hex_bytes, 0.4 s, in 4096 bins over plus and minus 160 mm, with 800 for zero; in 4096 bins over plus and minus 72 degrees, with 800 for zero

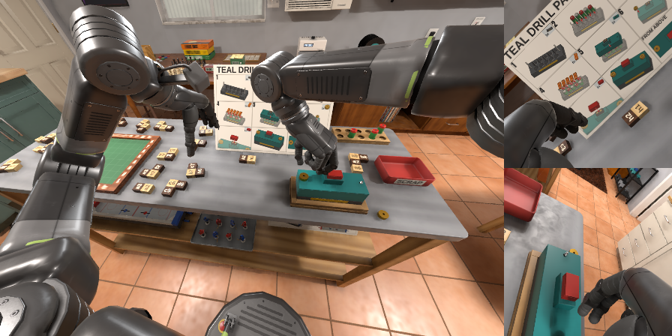R 137 311 296, 0 100 0, 86 -1 -51, 35, tips 15 22 124, 23 72 126, 7 72 125, -10 40 66, -21 39 60. L -129 246 340, 0 100 -1, -31 -1 -95, 96, tips 15 12 123, 21 -106 124, 4 -106 125, -13 -107 122, -28 -104 102. Base. Head 18 40. Camera 413, -3 73 68, 100 4 0

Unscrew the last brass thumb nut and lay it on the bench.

7FA7CB81280180481EA1C8008008008008008008008008008008008008008008008048057FD800800800000800800800800800800800800800800800800800800800800800800800800
